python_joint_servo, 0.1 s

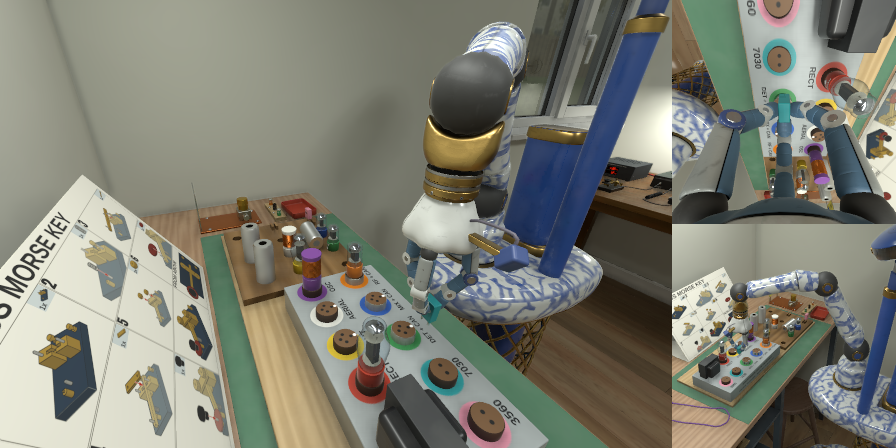R joints -28 24 11 79 -5 77 66, 462 284 169, 1 -1 -100, 89 -46 2, 9, tips 0 -13 147, 12 7 147, -9 5 146. Torso joints 576. Base. Camera 704 531 434, -36 -83 -44, -92 39 1
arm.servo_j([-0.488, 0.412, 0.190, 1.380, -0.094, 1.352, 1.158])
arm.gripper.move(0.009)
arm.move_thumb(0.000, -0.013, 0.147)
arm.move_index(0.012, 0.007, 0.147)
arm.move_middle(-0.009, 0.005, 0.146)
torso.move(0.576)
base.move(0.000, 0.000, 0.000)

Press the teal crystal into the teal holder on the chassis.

arm.servo_j([-0.542, 0.481, 0.198, 1.362, -0.101, 1.314, 1.220])
arm.gripper.move(0.000)
arm.move_thumb(0.001, -0.002, 0.141)
arm.move_index(0.000, -0.004, 0.138)
arm.move_middle(0.001, 0.000, 0.140)
